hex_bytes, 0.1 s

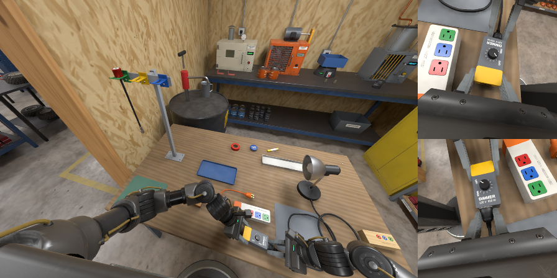R 255 711 116, -56 79 24, 37 -1 93, 25. L 162 713 164, 60 75 -26, -39 -1 -92, 49. Base. Camera 734, 0 68 73, 100 0 0

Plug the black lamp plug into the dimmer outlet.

7F6801807800800800FE07FD800808800800800A38800800800
